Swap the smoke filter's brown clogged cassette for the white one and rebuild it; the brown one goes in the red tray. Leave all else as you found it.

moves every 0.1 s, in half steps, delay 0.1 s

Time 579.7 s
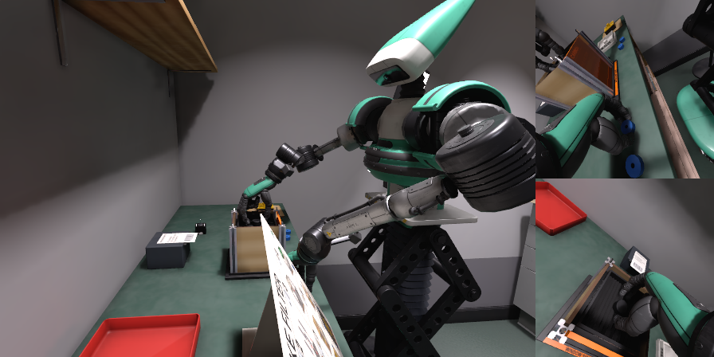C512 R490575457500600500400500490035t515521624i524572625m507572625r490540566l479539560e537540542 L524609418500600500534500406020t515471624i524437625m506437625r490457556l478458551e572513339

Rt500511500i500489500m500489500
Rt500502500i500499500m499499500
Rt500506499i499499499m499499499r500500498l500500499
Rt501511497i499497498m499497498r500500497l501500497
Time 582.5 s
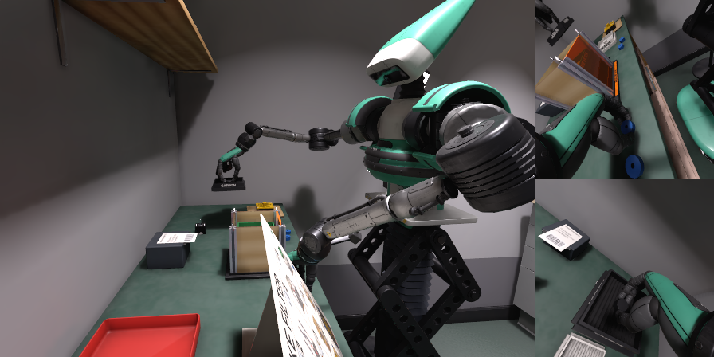C512 R457560534500600500401500490019t515530624i523564625m506564624r489542556l478542551e557523574 L524609418500600500534500406019t515471624i524437625m505438625r490457556l478458551e572514339

R467564579
R472582566
R477594552
R485604535500498500500e493524485
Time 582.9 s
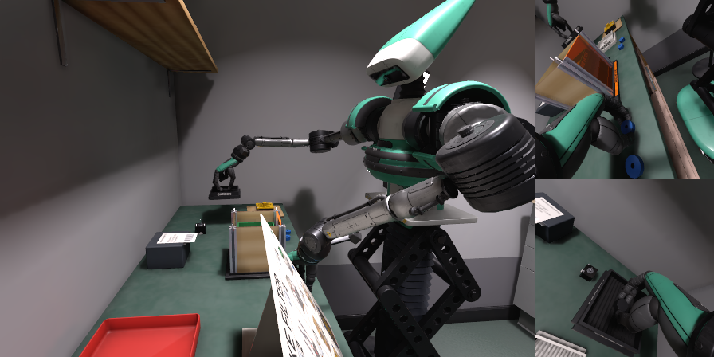C512 R451577549500600500400500490019t515530624i523564625m506564624r489542556l478542551e557527573 L524609418500600500534500406019t515471624i524437625m505438625r490457556l478458551e572514339

R490608521
R495604512
R500596502
R502570498
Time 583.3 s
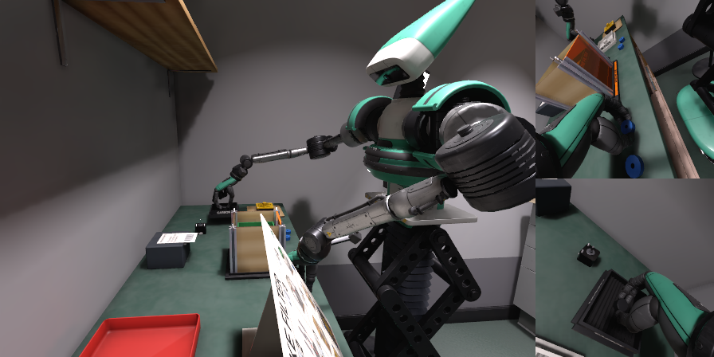C512 R449598553500600500401500489019t515530624i523564625m506564624r489542556l478542551e555533569 L524609418500600500534500406019t515471624i524437625m505438625r490457556l478458551e572513339

R502542496
R500516498
hold
R500504498
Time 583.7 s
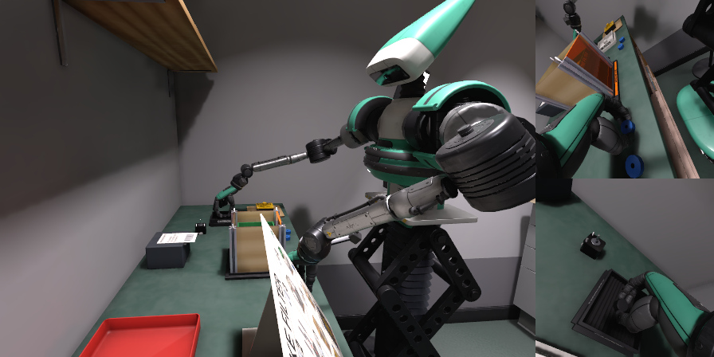C512 R449603553499600500401499490019t515530624i523564624m506564624r489542556l478542551e555535567 L525609418500600500534500406019t515471624i524437625m505438625r490457556l478458551e572513339

hold
Rt501510497i500495499m500496498r500501500
Rt500503499i500498500m500499500r500501500
Rt500499500i500501500m500501500r500499500 Lt501485496
Rt500499500i500502500m500501500r500499500
Rt500499500i500502500m500502500
Rt500498500i500503500m500503500
Rt500494500i500506500m500506500r500500501l500499501
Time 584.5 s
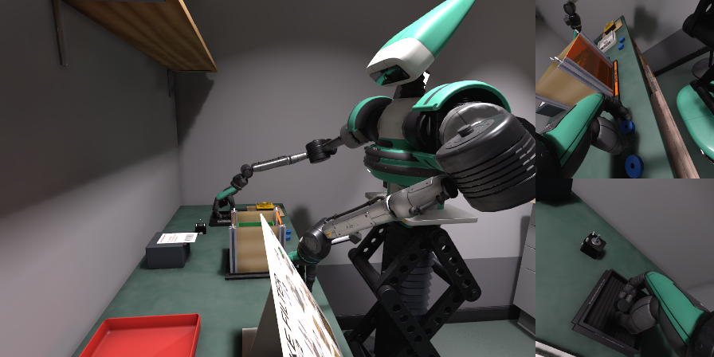C512 R449604552500600500401500489024t515527624i524566624m506566624r490542556l478542551e555535567 L525609418500600500534500406019t514471624i524437625m505438625r490457556l478458551e572513339

Ri500508501m500505501r500498503l501497503
Ri500509501m500504501r500499506l500499503
Ri500508501l501499505
R500500500r500500503l501499504
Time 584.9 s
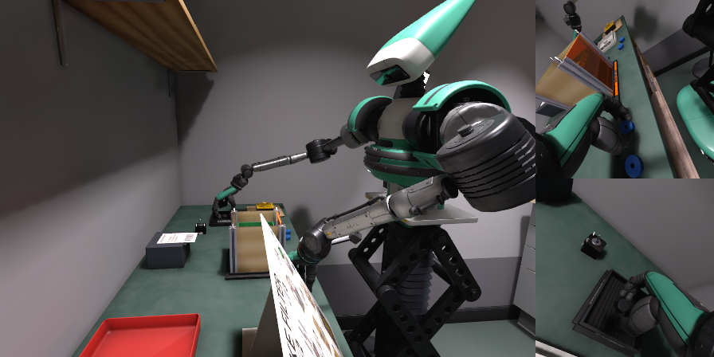C512 R449604552500600500401500489035t514522624i523573625m506572625r490541561l478540555e555535567 L525609418500600500534500406019t514471624i524437625m505437625r490457556l478458551e572513339

R500486500i500505500r500500502l500500503
R500464500i500503500r500500502l500500502
R498432498i500498500r500500502
R501408494i500495500r500500502l501499502
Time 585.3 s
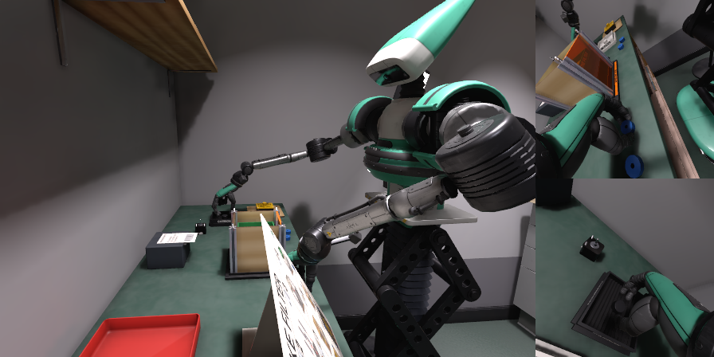C512 R449597552500600500401500489038t514522624i523577625m506572625r490541564l478540558e556533569 L525609418500600500534500406019t514471624i524437625m505438625r490457556l478458551e572513339

R505392484i500495500r500500502l501500501
R511390471l501500501
R518396453
R526408436e505468514
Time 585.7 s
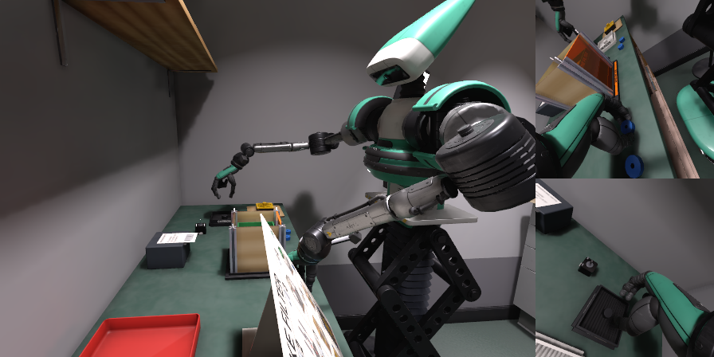C512 R452574546499600500401499489035t514522624i523573625m506572625r490541566l479539559e558526573 L525609418500600500534500406019t514471624i524437625m505438625r490457556l478458551e572513339

R533428419
R538446407500500500500
R543466397
R545478393
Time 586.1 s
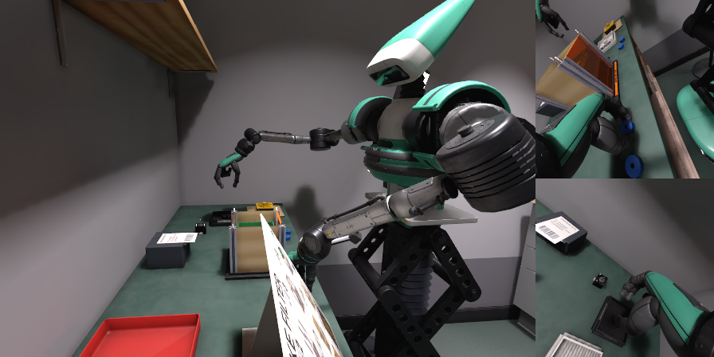C512 R460562528499600500401499489035t514522624i523572625m506572625r490541566l479539559e557523574 L525609418500600500534500406019t514471624i524437625m505438625r490457556l478458551e572514339

R545490391
R545496391
R545500391
R545500391500500500500
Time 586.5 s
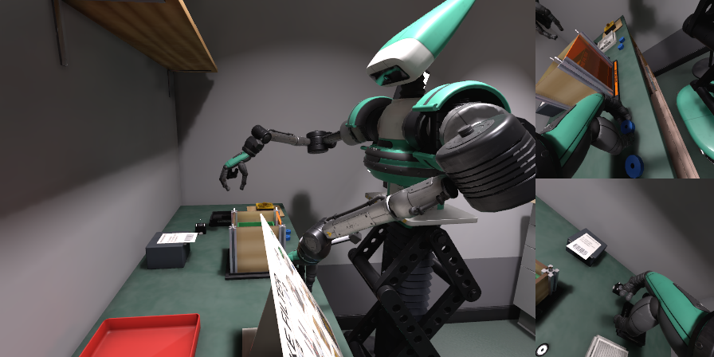C512 R471561502499600500401499489035t514522624i523572625m506572625r490541566l479539560e552527569 L525609418500600500534500406019t514471624i524437625m505438625r490457556l478458551e572514339

R545498391e460520456
R545498391e456518450
R545500391e455520442
R545500391
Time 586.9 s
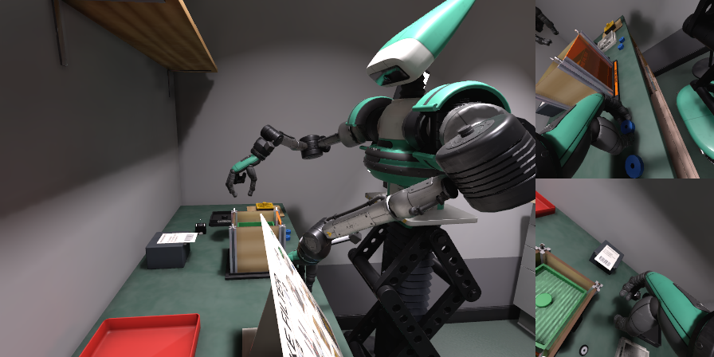C512 R480561482499600500401499489035t514522624i523572625m506572625r490541566l479539559e544532559 L525609418500600500534500406019t514471624i524437625m505438625r490457556l478458551e572514339

R545500391500500500500
R545498395
R537498415
R525500440
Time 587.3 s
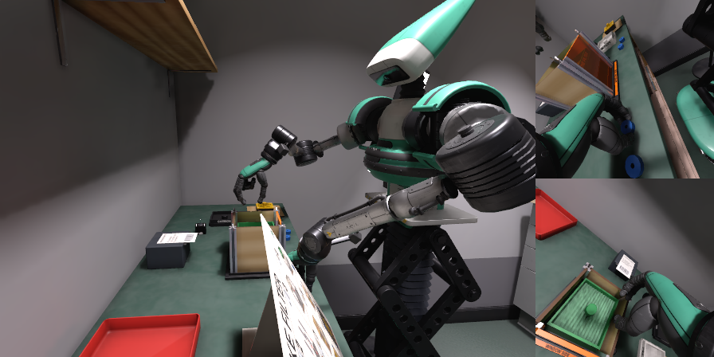C512 R489561460500600501401500489035t514522624i523572625m506572625r490541566l479539560e536536544 L525609418500600500534500406019t514471624i524436625m505437625r490457556l478458551e572514339

R513502469
R505500488
Lt503486496i498510497m501505498
hold
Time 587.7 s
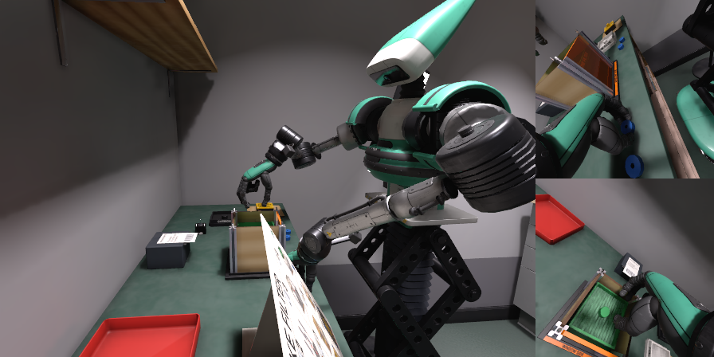C512 R490561457500600500401500489035t514522624i523572625m506572625r490541566l479539560e534537540 L524609418500600500534500406019t514471624i524437625m506438625r490457556l478458551e572514339

hold
R500526498
R500552498498502500500e509514507
R500576498e515520509
R500582500
